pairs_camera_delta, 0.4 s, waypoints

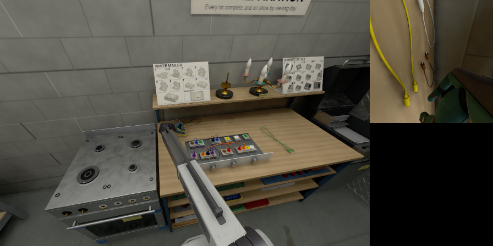R -9 71 1159, 80 44 40, -4 -64 77, 8, tips 15 29 122, 15 66 123, 6 36 86, -9 31 79, -18 32 70. Base. Camera 825, 0 -79 -61

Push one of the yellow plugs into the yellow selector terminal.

position x=+1 y=+20 z=+14 rotation rx=+0.7 ry=+2.2 rz=-0.9 grip=-1 thumb thumb_x=+0 thumb_y=+0 thumb_z=+0 index index_x=+0 index_y=+0 index_z=+0 middle middle_x=+0 middle_y=+0 middle_z=+0 ring ring_x=+0 ring_y=+0 ring_z=-1 little little_x=+0 little_y=+0 little_z=+1 | base forward=+0 left=+0 turn_left=+0.0
